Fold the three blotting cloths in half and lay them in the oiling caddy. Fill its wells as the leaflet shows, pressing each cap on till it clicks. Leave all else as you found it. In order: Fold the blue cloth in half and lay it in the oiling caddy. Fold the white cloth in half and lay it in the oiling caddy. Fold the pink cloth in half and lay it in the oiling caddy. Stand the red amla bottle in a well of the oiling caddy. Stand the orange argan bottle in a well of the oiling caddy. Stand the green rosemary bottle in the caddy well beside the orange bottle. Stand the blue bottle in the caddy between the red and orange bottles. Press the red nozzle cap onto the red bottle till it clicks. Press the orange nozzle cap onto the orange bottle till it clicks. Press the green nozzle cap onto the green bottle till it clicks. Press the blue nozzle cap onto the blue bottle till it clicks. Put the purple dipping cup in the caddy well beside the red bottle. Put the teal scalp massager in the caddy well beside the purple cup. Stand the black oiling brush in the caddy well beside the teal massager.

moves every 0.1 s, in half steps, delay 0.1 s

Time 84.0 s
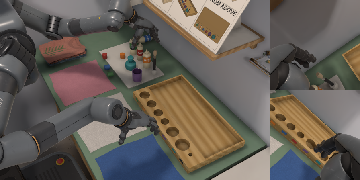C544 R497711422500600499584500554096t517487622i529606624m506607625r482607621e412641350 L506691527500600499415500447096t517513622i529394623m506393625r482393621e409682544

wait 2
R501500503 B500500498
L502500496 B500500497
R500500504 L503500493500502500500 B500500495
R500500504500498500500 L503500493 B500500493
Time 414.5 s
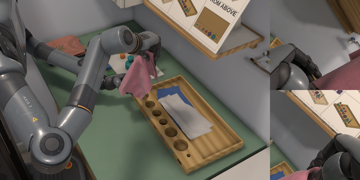C544 R508663468521595523564469570000t515538624i524551625m506550625r487548621e447650361 L495712477565500424424500435015t517470624i525439625m506438625r486436621e370693539

Lt500495500i499506500m500505500r500504500
Lt500495500i499506500m500506500r500504500
Lt500495500i499506500m500506500r500504500
Lt500495500i499507499m500506500r500504500
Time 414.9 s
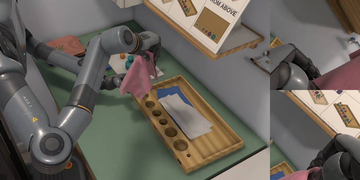C544 R508663468521595523564469570000t515538624i524551625m506550625r487548621e447650361 L495712477565500424424500435003t517464624i524446625m506445625r486440621e370693539

Lt500494500m500506500r500505500
Lt500493499i500505498m500505499r500505500
Lt500496499i500504499m500502499r501506500
Lt502481493i499513495m500506497r501507500
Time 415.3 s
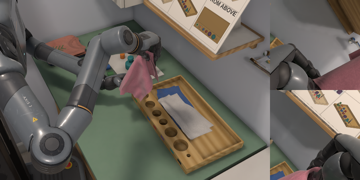C544 R508663468521595523564469570000t515538624i524551625m506550625r487548621e447650361 L495712477565500424424500435000t516463625i524448626m506450626r487445621e370693539

Lt504469486i498520491m500509495
Lt506460479i498526487m500512493
hold
hold
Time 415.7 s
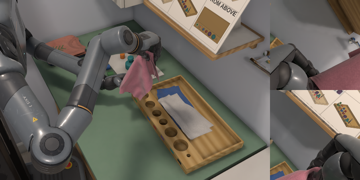C544 R508663468521595523564469570000t515538624i524551625m506550625r487548621e447650361 L495712478565500424424500435000t514458623i524449625m506451625r487452621e370693539

Li498524488
Lt508466481
hold
hold
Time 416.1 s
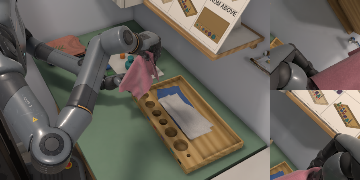C544 R508663468521595523564469570000t515538624i524551625m506550625r487548621e447650361 L495712477565500424424500435000t513457623i524451625m506449625r487452621e370693539

hold
hold
hold
hold
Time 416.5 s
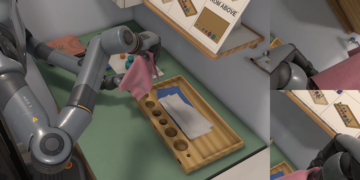C544 R508663468521595523564469570000t515538624i524551625m506550625r487548621e447650361 L495712477565500424424500435000t513457623i524451625m506449625r487452621e370693539

hold
hold
hold
hold
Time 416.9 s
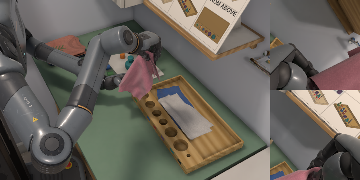C544 R508663468521595523564469570000t515538624i524551625m506550625r487548621e447650361 L495712477565500424424500435000t513457623i524451625m506449625r487452621e370693539

hold
hold
hold
hold
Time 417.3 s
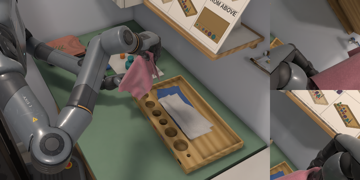C544 R508663468521595523564469570000t515538624i524551625m506550625r487548621e447650361 L495712477565500424424500435000t513457623i524451625m506449625r487452621e370693539

hold
hold
hold
hold
